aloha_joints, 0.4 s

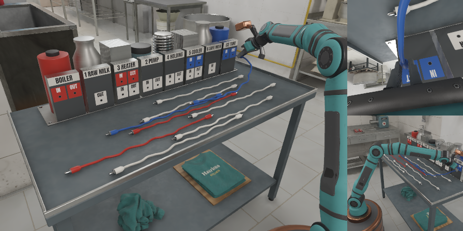R joints 9 22 77 32 45 -48, 1013 -69 124, 65 28 -71, -39 92 0, 16. Camera -296 643 568, 84 -21 -51, -23 -97 2
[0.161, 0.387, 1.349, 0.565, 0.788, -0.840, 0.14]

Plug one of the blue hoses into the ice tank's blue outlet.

[0.146, 0.402, 1.328, 0.541, 0.787, -0.815, 0.00]
